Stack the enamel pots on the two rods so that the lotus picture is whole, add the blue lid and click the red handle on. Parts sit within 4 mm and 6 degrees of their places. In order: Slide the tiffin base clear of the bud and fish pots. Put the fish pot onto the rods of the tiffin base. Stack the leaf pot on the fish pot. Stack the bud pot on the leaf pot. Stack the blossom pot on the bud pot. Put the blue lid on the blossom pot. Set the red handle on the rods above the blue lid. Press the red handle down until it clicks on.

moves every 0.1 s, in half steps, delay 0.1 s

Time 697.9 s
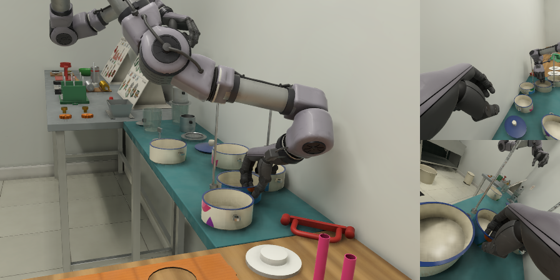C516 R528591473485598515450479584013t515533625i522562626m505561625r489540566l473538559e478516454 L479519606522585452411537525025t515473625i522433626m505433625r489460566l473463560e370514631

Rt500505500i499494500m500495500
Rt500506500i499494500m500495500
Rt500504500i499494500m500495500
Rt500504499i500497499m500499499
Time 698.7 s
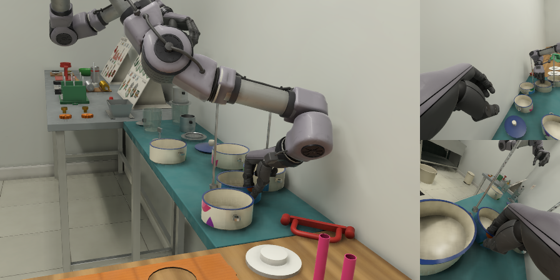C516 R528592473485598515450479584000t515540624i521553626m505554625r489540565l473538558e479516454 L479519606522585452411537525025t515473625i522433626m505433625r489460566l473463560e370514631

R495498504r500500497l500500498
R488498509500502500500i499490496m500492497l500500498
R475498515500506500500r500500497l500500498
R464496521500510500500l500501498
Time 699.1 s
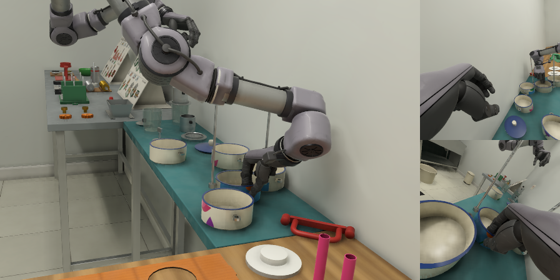C516 R526592474485598515451480585000t515541624i521554625m505553625r489540561l473538555e474519452 L479519606522585452411537525025t515473625i522433626m505433625r489460566l473463560e371514631

R458498524500514500500r500501497l500501498
R455500524502518501500
R455500524502520501500
R455498524500522500500i499489496r500501498l500501499
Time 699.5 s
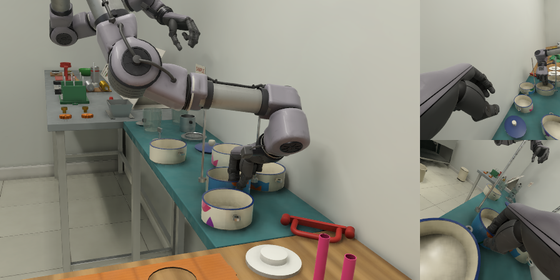C516 R518592479487598516459480589000t515541624i521554626m505553625r488541558l473538553e463523446 L479519606522585452411537525025t515473625i522433626m505433625r489460566l473463560e370514631

R454498526500526500500
R455500524503530499500
R456500523503532499500m500494497r500502499l500501499
R457498521502534501500
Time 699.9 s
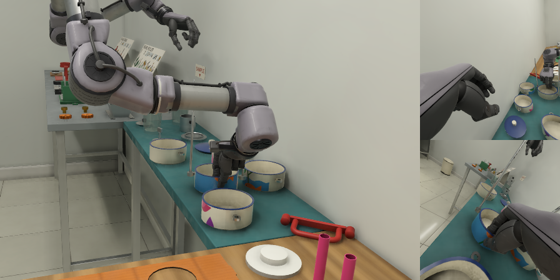C516 R508591484490598518477480595000t515541624i521554626m505553625r488542556l472539552e447525438 L479519606522585452411537525025t515473625i522433626m505433625r489460566l473463560e371514631

R457498521502538501500
R461500519500538500500
R464500518501538498500
R468500518501538498500
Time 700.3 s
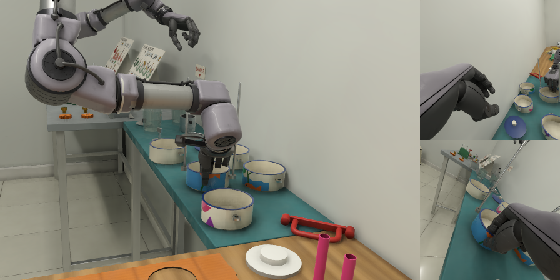C516 R500591489495598520504480598000t515541624i521554626m505553625r488543555l472540551e431524432 L479519606522585452411537525025t515473625i522433626m505433625r489460566l473463560e371514631

R469500516500540500500
R472500516500540500500
R475498515501538498500
R477498514501538498500
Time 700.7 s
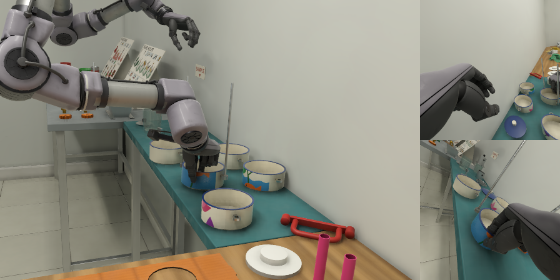C516 R493591492501598521532480593000t515541624i521554626m505553625r488543555l472540551e416523433 L479519606522585452411537525025t515473625i522433626m505433625r489460566l473463560e371514631

R477500514500540500500
R479500515500540500500
R482500515500538500500
R485500514500538500500
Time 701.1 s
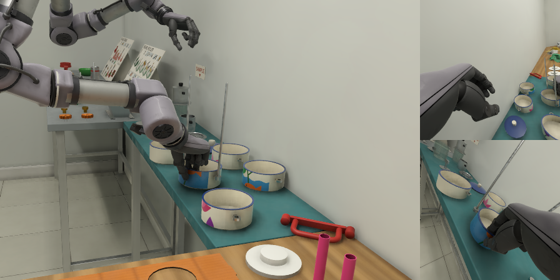C516 R488591496508598520559479578000t515541624i521553626m505554625r488543555l472540551e397524445 L479519606522585452411537525025t515473625i522433626m505433625r489460566l473463560e370514631

R486502515500538500500
R486502515500536500500
R491504511498526499500t503516494m500492496
R496502507498516499500
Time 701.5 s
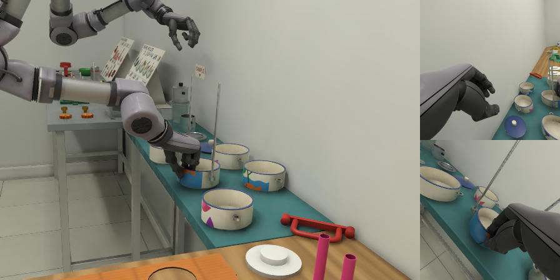C516 R486592498512598518576479561000t514541624i521553626m505554625r488543555l472540551e389523456 L479519606522585452411537525025t515473625i522433626m505433625r489460566l473463560e370514631

R499500502500508500500
R500500500
hold
hold
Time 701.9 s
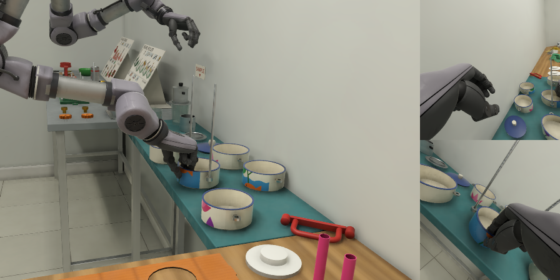C516 R485592499514598516581479555000t514540624i521553626m505554625r488543555l472540551e386523461 L479519606522585452411537525025t515473625i522433626m505433625r489460566l473463560e370514631

Rt502512496i499493497m500494497
R500500500t501504499i500497499m500498499
Rt500499500i500501500m500501500
hold
Ri500501500m500501500
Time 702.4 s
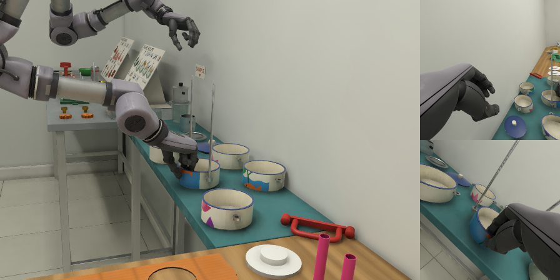C516 R485592499514598516581479555001t514538625i521554626m505555626r488543555l472540551e386523461 L479519606522585452411537525025t515473625i522433626m505433625r489460566l473463560e370514631

Rt500500499i500501500m500501500
Rt500498500i500503500m500503500
Rt500493500i501507500m500506500r500499503l500499502
Rr500499505l500499504
Rt501496500r500499505l500499504
Rr500499505l500499505
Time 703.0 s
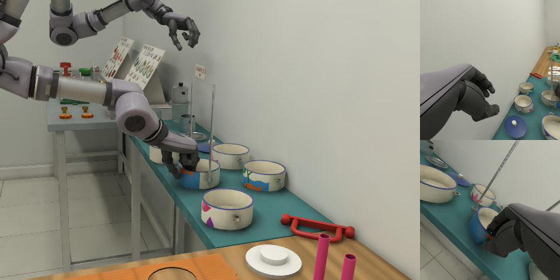C516 R485592499514598516581479555012t514533624i522560626m505560626r488542558l472539553e386523461 L479519606522585452411537525025t515473625i522433626m505433625r489460566l473463560e370514631

Rr500499505l500499504
R500498500t500499500r500499504l500499504
R500490500t500496500i500504500m500504500r500499503
R501480498t500495500i501505500m500505500r500499502
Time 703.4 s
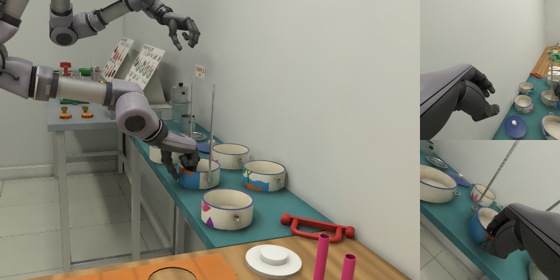C516 R485592499514598516581479555015t515532624i522562626m505562626r489541564l473538558e386523461 L479519606522585452411537525025t515473625i522433626m505433625r489460566l473463560e370514631

R500468496
R500458488502498501500
R505458468506496501500
R512462444511492502500
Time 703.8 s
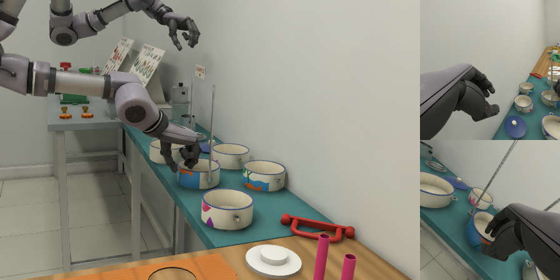C516 R485585498514598517580479556024t515527624i522567626m505566626r489540566l473538559e385521459 L479519606522585452411537525025t515473625i522433626m505433625r489460566l473463560e370514631

R526464425514490504500
R542470422516488505500
R562478439519486504500
R579488458517488506500
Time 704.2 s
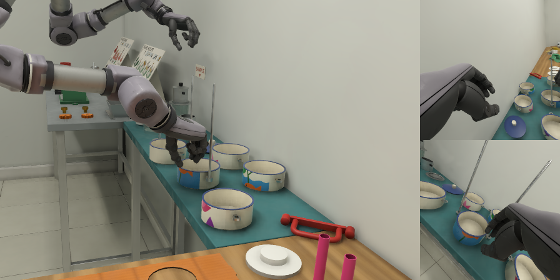C516 R491578484510596527577476559024t515527624i522567626m505567626r489540566l473538559e397513426 L479519606522585452411537525025t515473625i522433626m505433625r489460566l473463560e370514631

R593496486516488505500
R602502510517488506500
R602510533519486504500
R595514548519486504500
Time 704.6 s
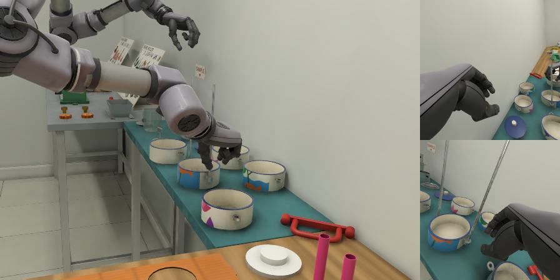C516 R509577481503592540572471563024t515527624i522567626m505567626r489540566l473538559e423510414 L479519606522585452411537525025t515473625i522433626m505433625r489460566l473463560e370514631

R583520559520486505500
R570522563517488506500
R548518552512492503500
R528514535508494502500
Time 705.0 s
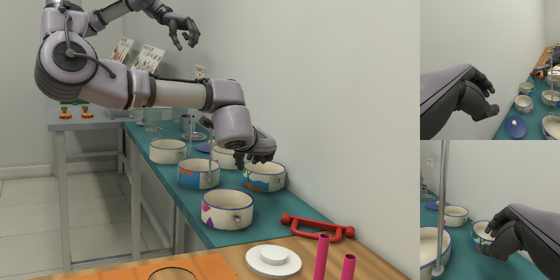C516 R528581494494585553567464565024t515527624i522567626m505567626r489540566l473538559e444524434 L479519606522585452411537525025t515473625i522433626m505433625r489460566l473463560e370514631

R510508515
hold
hold
hold
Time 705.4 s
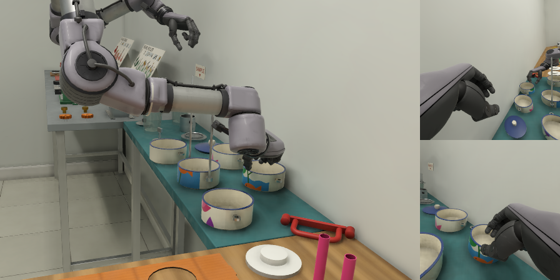C516 R531582498492583555565463566024t515527624i522567626m505567626r489540566l473538559e446525437 L479519606522585452411537525025t515473625i522433626m505433625r489460566l473463560e370514631

R500500500
R500502500
R500510500
R500520500t500502500i500497500m500497500
R500534500t500505500i499493500m500494500
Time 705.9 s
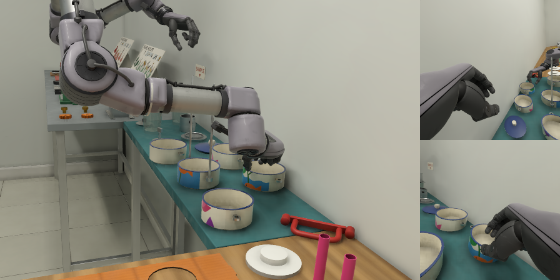C516 R531583498493583555566463566024t515527624i522567626m505567626r489540566l473538559e446525437 L479519606522585452411537525025t515473625i522433626m505433625r489460566l473463560e370514631

R500544500t500505500
R500538500t500505500i499493499m500494499
R501526498t500504500i499493499m500494499
R501512498t500504500i499494500m500495500
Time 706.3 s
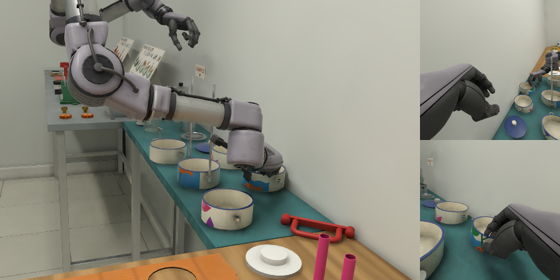C516 R531591498493583555566463566011t515533624i521559625m505560625r489540566l473538559e449526442 L479519606522585452411537525025t515473625i522433626m505433625r489460566l473463560e370514631

R500504500t500504500i500495500m500495500
Rt500504500i500495500m500495500
Rt500505500i500497500m500495500
Rt500501500m500500499
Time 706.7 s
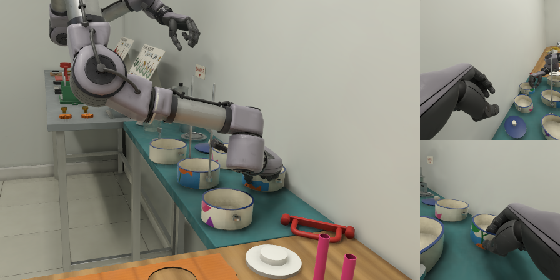C516 R531592498493583555566463566002t515536625i521554626m505554625r489540566l473538559e449526442 L479519606522585452411537525025t515473625i522433626m505433625r489460566l473463560e370514631

Rt500507497i500495497m500498498r500500499l500500499
Rt501513495i499491496m500495497r500500497l500500497
Rt502517494i499490496m500493497
R500496500t502516494r500500497
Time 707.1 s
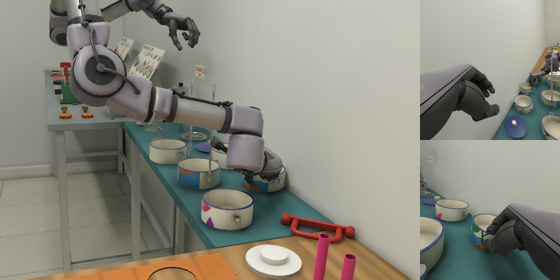C516 R531592498493584554566463566000t515538624i521553625m505553624r489540565l473538558e449526442 L479519606522585452411537525025t515473625i522433626m505433625r489460566l473463560e370514631

R498486499i499490496r500500497l500500498
R494472494501498498500l500500498
R487446487r500500497l500500498
R477420484501498498500r500500497l500500498
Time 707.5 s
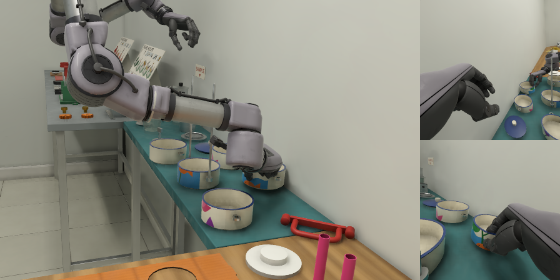C516 R530590497492583555565463566000t515539624i521553626m505552624r489540561l473538555e447526440 L479519606522585452411537525025t515473625i522433626m505433625r489460566l473463560e370514631

R472402485502498497500
R470394487r500501497l500501498
R473390491504498498500
R476388497504496498500
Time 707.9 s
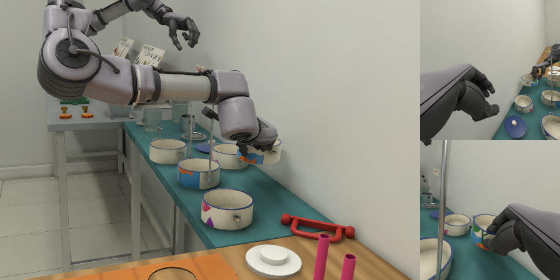C516 R524567494494583555564461567000t515539624i521553626m505552624r488541557l473538553e440514419 L479519606522585452411537525025t515473625i522433626m505433625r489460566l473463560e370514631

R483392506504496498500r500501499l500501499
R489390514504498498500
R498392520504498498500
R504394524
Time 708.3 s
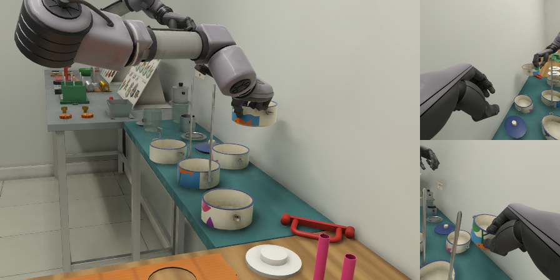C516 R520547495494583556562459567000t515539624i521553626m505552624r488542556l472539552e443502407 L479519606522585452411537525025t515473625i522433626m505433625r489460566l473463560e370514631

R513396524
R517406522503500499500
R513428517
R510452511
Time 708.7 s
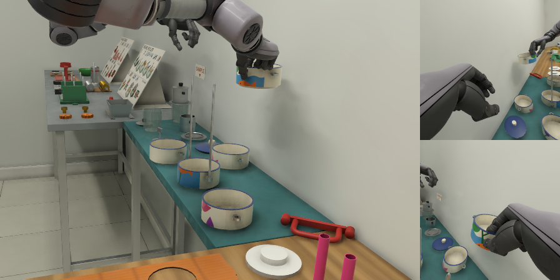C516 R522525499494582556561459567000t515539624i521553626m505552624r488542556l472540552e452488400 L479519606522585452411537525025t515473625i522433626m505433625r489460566l473463560e370514631

R504480505
hold
hold
hold
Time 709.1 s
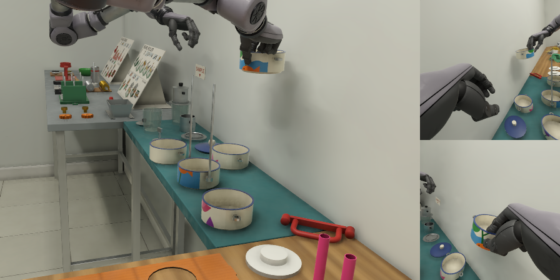C516 R524519501494582557561458567000t515539624i521553626m505552624r488542556l472540552e455484399 L479519606522585452411537525025t515473625i522433626m505433625r489460566l473463560e370514631

B496501500
B485504500
B470508500
B457512500
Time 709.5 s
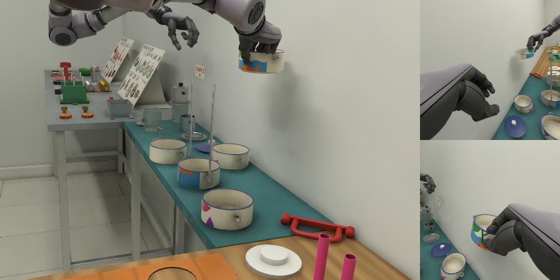C516 R522519500494582557561458567000t515539624i521553626m505552624r488542556l472540552e452484399 L478519606522585452411538526025t515473625i522433626m505433625r489460566l473463560e368514631

R496502500 B449514499
B445515499
B449514500
B457512500
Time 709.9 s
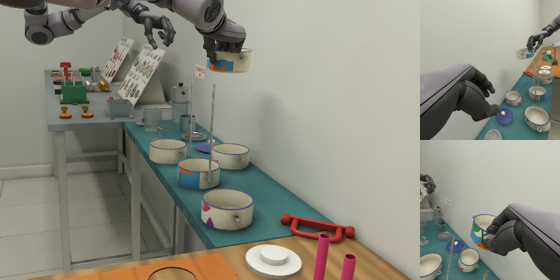C516 R500519498494582557561458567000t515539624i521553626m505552624r488542556l472540552e431484397 L456520603522585452411537526025t515473625i522433626m505433625r489460566l473463560e348514629

B471508500
B486504500
hold
hold
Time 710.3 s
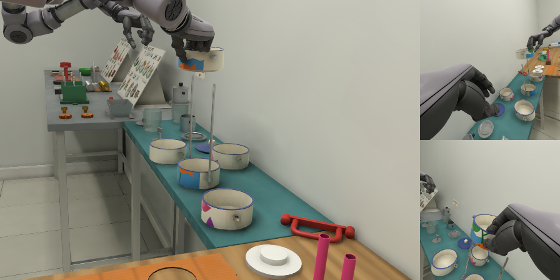C516 R486519496494582557561458567000t515539624i521552625m505552624r488542556l472540552e417484395 L441520602522585452411537526025t515473625i522433626m505433625r489460566l473463560e333514627

hold
hold
hold
hold
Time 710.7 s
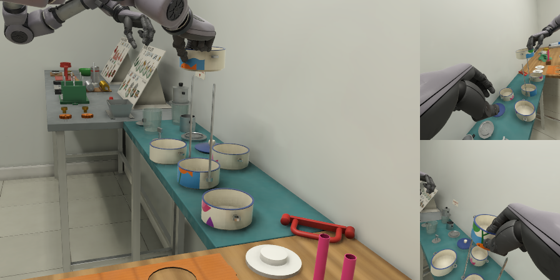C516 R487519497494582557561458567000t515539624i521553625m505552625r488542556l472540552e417484395 L442519602522585452411537526025t515473625i522433626m505433625r489460566l473463560e334514627

R502506501500502500500
R502514501499506502500
R502528501496508502500
R502540501496508502500
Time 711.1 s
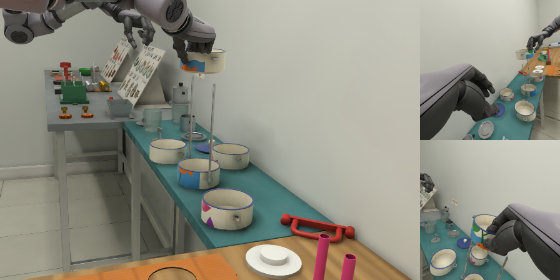C516 R487521497495582556563459566000t515539624i521553625m505552624r488542556l472540552e414491398 L442519602522585452411537526025t515473625i522433626m505433625r489460566l473463560e333514627

R502546501497506501500
R500546500
R500540500
R500532500
